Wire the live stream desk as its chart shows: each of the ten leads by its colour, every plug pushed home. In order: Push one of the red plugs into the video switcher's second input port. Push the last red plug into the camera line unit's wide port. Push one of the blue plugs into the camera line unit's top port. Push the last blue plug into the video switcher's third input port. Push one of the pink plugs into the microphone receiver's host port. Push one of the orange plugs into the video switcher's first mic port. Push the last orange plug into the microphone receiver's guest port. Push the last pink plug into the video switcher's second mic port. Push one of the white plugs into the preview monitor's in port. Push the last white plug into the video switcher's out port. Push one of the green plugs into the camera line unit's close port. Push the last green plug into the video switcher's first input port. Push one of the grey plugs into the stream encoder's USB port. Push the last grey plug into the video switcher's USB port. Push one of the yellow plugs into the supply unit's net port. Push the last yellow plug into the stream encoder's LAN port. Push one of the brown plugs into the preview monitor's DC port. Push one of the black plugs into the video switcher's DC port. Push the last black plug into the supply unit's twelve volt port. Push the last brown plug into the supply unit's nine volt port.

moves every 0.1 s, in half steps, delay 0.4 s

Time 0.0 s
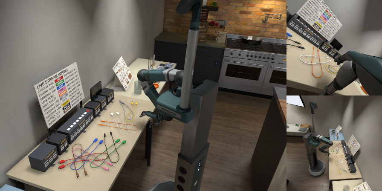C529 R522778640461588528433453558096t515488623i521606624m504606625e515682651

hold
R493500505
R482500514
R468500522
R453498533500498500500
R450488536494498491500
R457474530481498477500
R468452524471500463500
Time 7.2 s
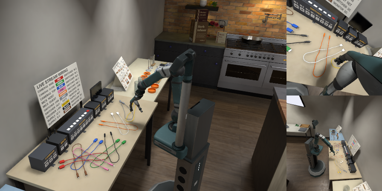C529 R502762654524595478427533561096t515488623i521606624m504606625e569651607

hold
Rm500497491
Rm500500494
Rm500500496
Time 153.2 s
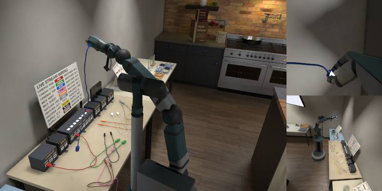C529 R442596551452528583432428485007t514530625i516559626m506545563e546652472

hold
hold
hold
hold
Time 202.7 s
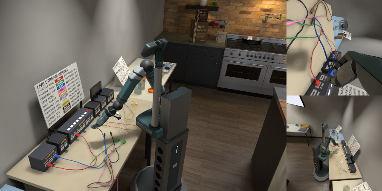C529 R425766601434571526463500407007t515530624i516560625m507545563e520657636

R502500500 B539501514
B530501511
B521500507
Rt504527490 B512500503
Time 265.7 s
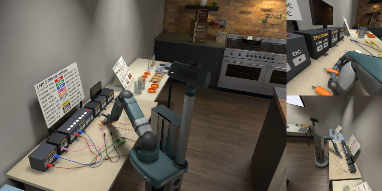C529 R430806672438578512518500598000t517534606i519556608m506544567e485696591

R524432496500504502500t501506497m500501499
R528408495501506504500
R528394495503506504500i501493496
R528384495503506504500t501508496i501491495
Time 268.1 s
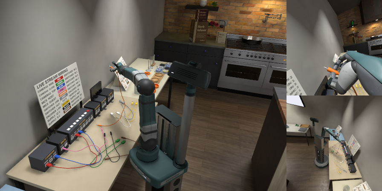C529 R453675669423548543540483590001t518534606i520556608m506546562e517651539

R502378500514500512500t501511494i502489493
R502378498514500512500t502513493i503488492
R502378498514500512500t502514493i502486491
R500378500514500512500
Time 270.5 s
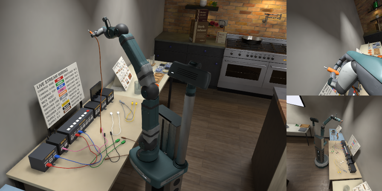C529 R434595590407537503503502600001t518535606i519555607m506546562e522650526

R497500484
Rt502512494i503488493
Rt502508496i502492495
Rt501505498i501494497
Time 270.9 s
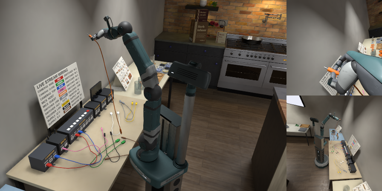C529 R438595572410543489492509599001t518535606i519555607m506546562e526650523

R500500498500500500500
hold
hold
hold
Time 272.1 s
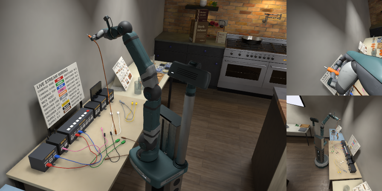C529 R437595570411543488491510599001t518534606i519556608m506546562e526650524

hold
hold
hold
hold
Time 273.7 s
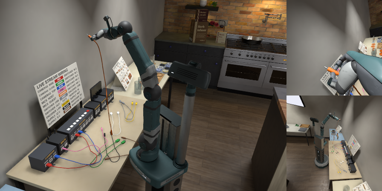C529 R437595570411543488491510599001t518534606i519556608m506546562e526650524

hold
hold
hold
hold
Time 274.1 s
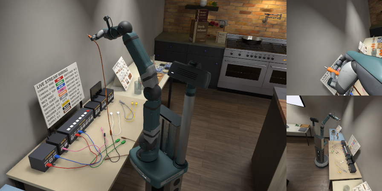C529 R437595570411543488491510599001t518534606i519556608m506546562e526650524

hold
hold
hold
hold
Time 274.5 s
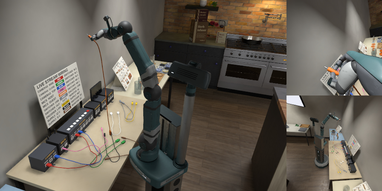C529 R437595570411543488491510599001t518534606i519556608m506546562e526650524

hold
hold
hold
hold
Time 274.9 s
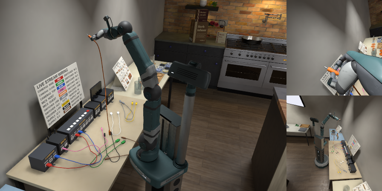C529 R437595570411543488491510599001t518534606i519556608m506546562e526650524

hold
hold
hold
hold
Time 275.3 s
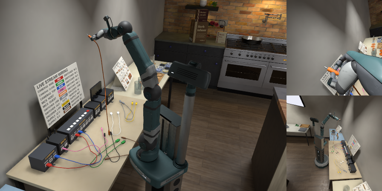C529 R437595570411543488491510599001t518534606i519556608m506546562e526650524

Rt499505498i501493496
hold
hold
hold
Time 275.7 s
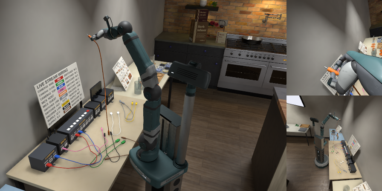C529 R437595570411543488491510599001t518534606i519556608m506546562e526650524

hold
hold
hold
hold
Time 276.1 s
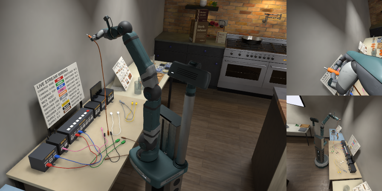C529 R437595570411543488491510599001t517534607i519555608m506546562e526650524

hold
hold
hold
hold
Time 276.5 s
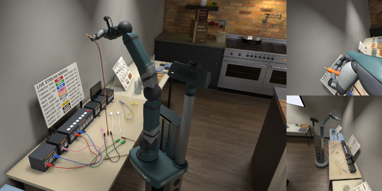C529 R437595570411543488491510599001t517534607i519555608m506546562e526650524

hold
Rt501506497
hold
R497502496500498498500
R488512480497494496500
R478522459495486493500
R465536431493476487500
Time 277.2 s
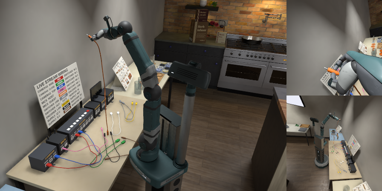C529 R437595570411543488491510599001t517534607i519555608m506546562e526650524

R454548407493468483500t502508496i502492495
R454554393490464479500t502509495i502490494
R460554385491464475500t502511494i502489493
R467556380491464473500t501512494i502488493
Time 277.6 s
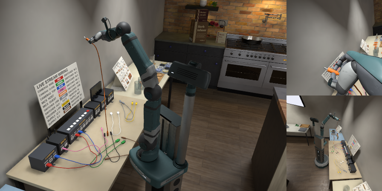C529 R434599564414546480485513598001t517534606i519555608m506546562e526650523

R473554377493464475500t502513493i502487492
R481554375496464476500t503513493i500487491
R489556374498464476500
R496560383500466478500
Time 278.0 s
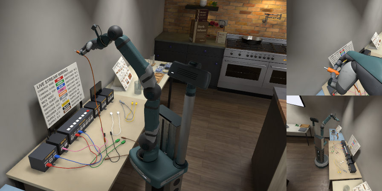C529 R426611541430557457464523590001t517535606i521555608m506546562e526650525

R499566398500472478500
R499576449500488478500
R493584507500504480500
R490590553500516480500
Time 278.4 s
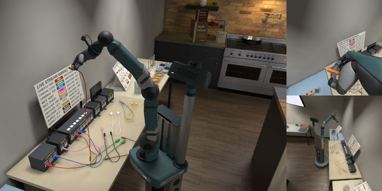C529 R423623516454566441447533578000t517535606i519555607m506546562e523650525

R488594578500522480500
R486596590500526480500
R489596596500526480500
R496596598499526482500
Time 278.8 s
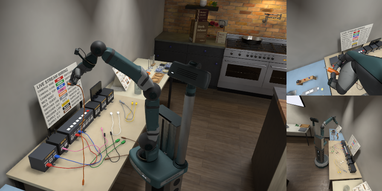C529 R423641510467572439449541576001t517535606i519555607m506546562e525650526

R501596602499526482500
R507598602497526482500
R511598602497526486500
R519596600498526490500
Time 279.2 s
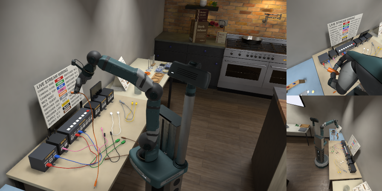C529 R420662528468576444470548582001t517535606i519555607m506546562e528650525

R527596599499526494500
R531598598499526496500
R534598597500526498500
R538598597500526500500
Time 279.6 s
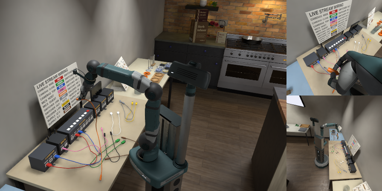C529 R421683547466579448492552585001t517535606i519555607m506546562e527650524

R542598596502526502500
R544598594502526502500
R544598592500526500500
R542598594500526500500
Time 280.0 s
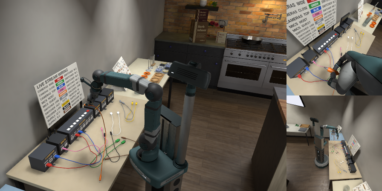C529 R427704566459579454510553584001t518535606i519555607m506546562e528650523

R538598595500524500500
R526598595502522500500
R509598594502518502500
R488600590502512502500
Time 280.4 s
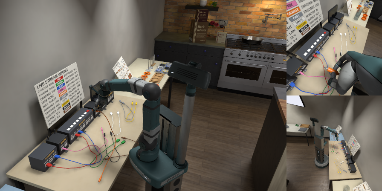C529 R435725584451579463525553581001t518535606i519555607m506546562e525650524

R468598581502506502500
R448600571505502503500
R434600561507498507500
R426598550510496508500
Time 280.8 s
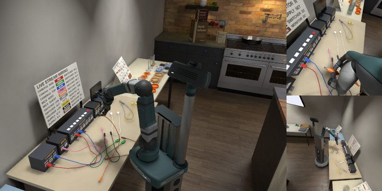C529 R437746603447579470536553576001t518535606i519555607m506546562e514651534

R423596543510494510500
R427592536510496510500
R434586531508496509500
R445576522505496507500
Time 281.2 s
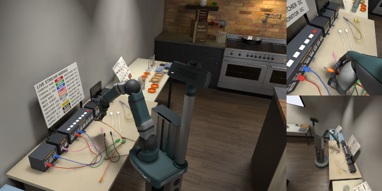C529 R425768616445579472535552578001t518535606i519555607m506546562e497659553

R458566516
R470548512502498502500
R479534510502498502500
R491518506t502512494i503488493
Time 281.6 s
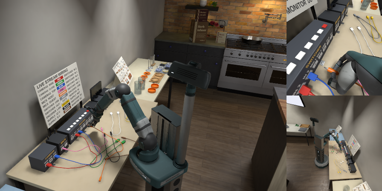C529 R410787623442577474529550582001t518535606i519555607m506546562e482672565

Rt501508497i501492496
Rt501505498i501494497
hold
Rt501506497
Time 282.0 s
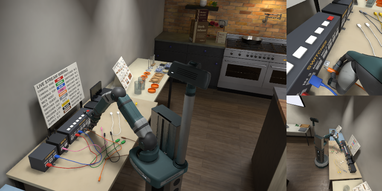C529 R404797625442577474527549583001t518535606i519555607m506546562e475681570

hold
hold
hold
hold
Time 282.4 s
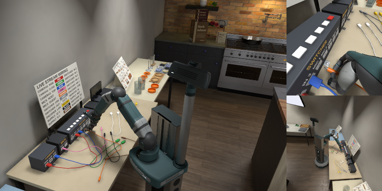C529 R404797625441577474527549583001t518534606i519555608m506546562e475681571

R489500504495498493500
R479498508487498486500
R481498508
R489500504t501507496i502492495
R493498503500500500500t501506497i502493496
R493500503
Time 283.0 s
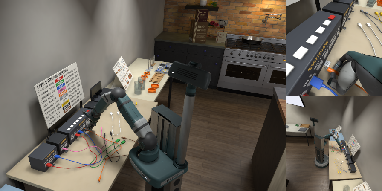C529 R403797626444578471528550582001t518534606i519555608m506546562e474682571

R493500503
R492500501i500493496
R492498501t501508496i500491495
Rt502510495i501490494
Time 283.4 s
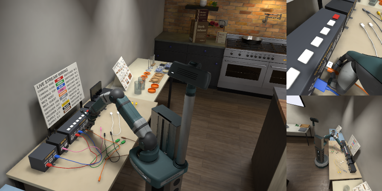C529 R400797627446578469529552580001t518534606i520555608m506546562e472685572

Rt502511494i502489493
Rt503512494i503488492
Rt503513493i501486491
Rt504513494
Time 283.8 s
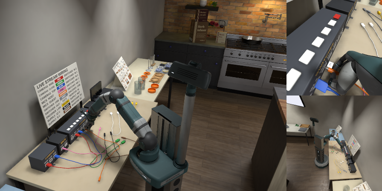C529 R399797627446578469529552580001t517535606i519555608m506546562e472686572

Ri503487492
hold
R502500500498500498500
R508500499495500495500
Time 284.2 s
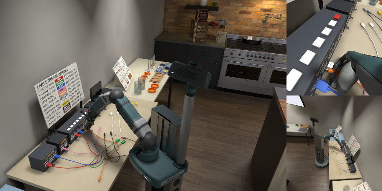C529 R399797627446578469529552580000t515535605i519555607m506546562e472686572

R510500498490502490500
R510500498487504486500t503510495i502490494
R508498499490502490500t502506498i501494497
Rt502505498
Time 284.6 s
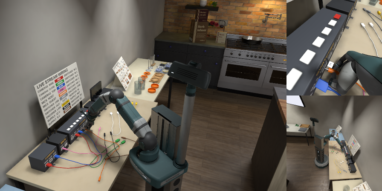C529 R399797627447578468530553580000t516535606i519555607m506546562e472686572

hold
hold
hold
R496504501505490503500
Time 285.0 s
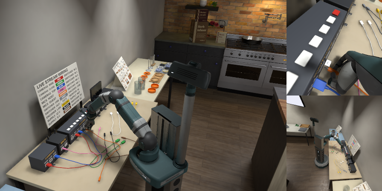C529 R401797626452580463535556575001t518534606i519556607m506546562e471687573

R492506501511482504500
R490504502507486503500
R490500502
R493500503
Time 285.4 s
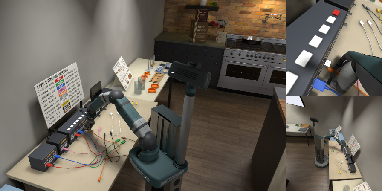C529 R401797626452580463534555576001t519534606i519556607m506546562e471687573

R491498504t500507497
Rt501508496i502491496
Rt502510495i502490494
Rt503511495i503489494
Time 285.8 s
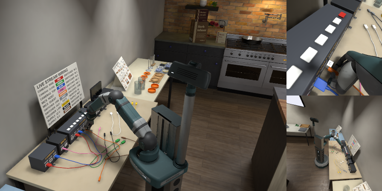C529 R400798627454581462527553580001t518534606i519556607m506546562e471688573

Rt503512494i502487493
Rt503514493i503486492
R496498501
R500498500
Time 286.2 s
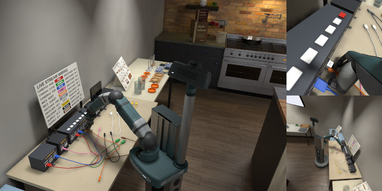C529 R400798627454581463527553580001t517535606i519556607m506546562e471688573

R506498499500502500500
R510496498498504500500
R511496496498504500500t502512494i503488493
Rt502508496i502492495
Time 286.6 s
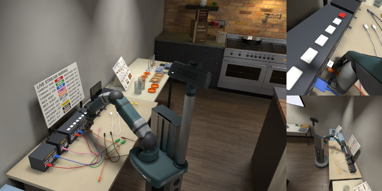C529 R400798627454581463527553580001t517535606i519555607m506546562e471688573

Rt501505498i501494497
hold
hold
R496494503503498504500
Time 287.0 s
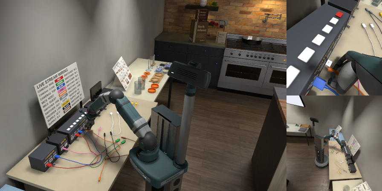C529 R401797626453580463529553579001t518535606i519555607m506546562e472686573

R493492503507496505500
R493494503
R492498501
R492500501
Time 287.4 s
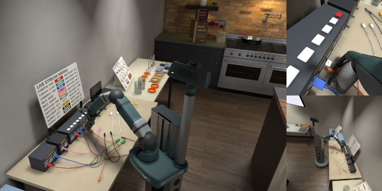C529 R401797626453580463529553580001t518534606i519556608m506546562e472686573

R493498503
R493498503t501508496i501492495
Rt502509495i502491494
Rt502510495i502489494
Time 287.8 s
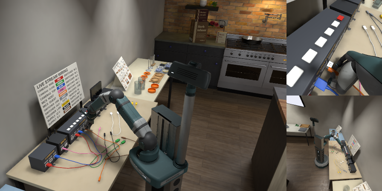C529 R400796627452580465527552581001t518534606i519556608m506546562e472686572

Rt503512494i503488493
R494500501500500500500t503514493i503486492
R500500500
R506502499497502496500
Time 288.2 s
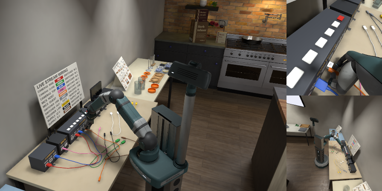C529 R400796627452580465527552581001t517535606i519556607m506546562e472686573

R509504496492502491500
R509508496488502488500t502512494i503488493
R506506497490502492500t501508497i501492496
Rt501505498i501494497
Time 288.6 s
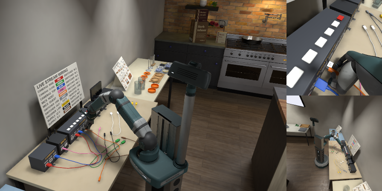C529 R400796627452580465527552581001t518535606i519555607m506546562e472686573

hold
R502498500500500500500t501506497
R500498502
R496496503502498502500
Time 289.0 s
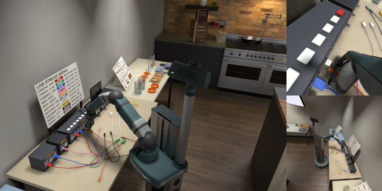C529 R401797626456581460532555577001t518534606i519555608m506546562e471688574

R494494503505496503500
R493494503
R491498504
R491500504
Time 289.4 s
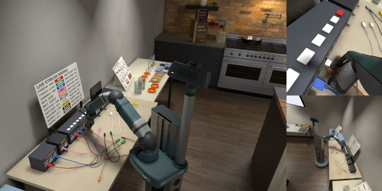C529 R401797626456581460532555577001t518534606i519556608m506546562e471688574

R493500503
hold
Rt501507496i502492495
Rt501509495i502491494
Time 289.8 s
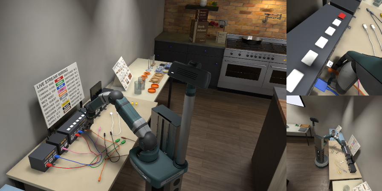C529 R400796627456581461530554579001t518534606i519556608m506546562e471688574

Rt501510495i502489494
Rt502512494i502488493
R496500501500498500500t502514493i502486491
R492498501
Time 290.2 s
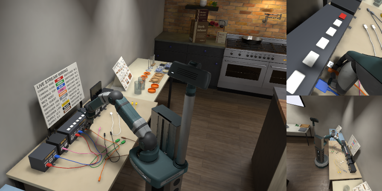C529 R399796627456581461530554579001t518534606i519555608m506546562e470689574

R489498504
R485500505t503513493
R482500503
R480498504
